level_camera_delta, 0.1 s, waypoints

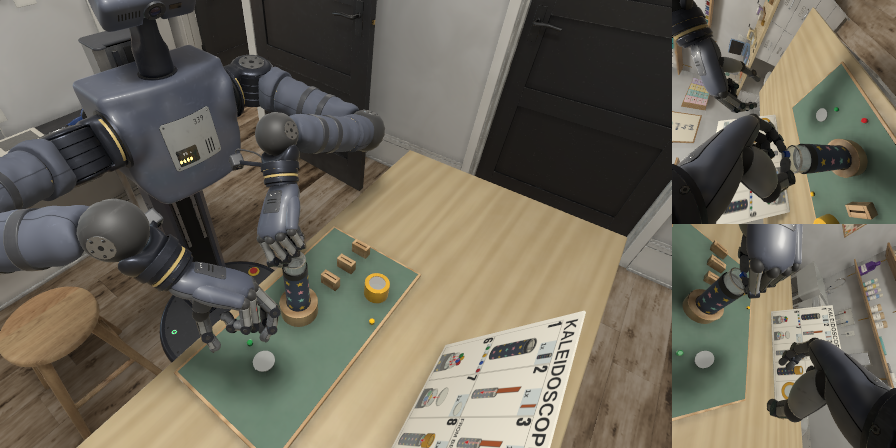R -135 508 282, 12 92 -38, 96 0 30, 54, tips 15 12 125, 24 81 125, 7 81 125, -10 40 66, -21 40 59. L -73 541 456, 39 91 -15, 35 0 94, 2, tips 18 -33 106, 19 -57 108, 6 -44 69, -10 -40 61, -21 -40 56. Camera 730, 1 70 71, 100 -1 0

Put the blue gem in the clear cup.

R501500500501500500501t500500500i500500500m500500500r500500500l500500500 L498505500500500500498t500498499i500503499m500500501r500500500l500500500
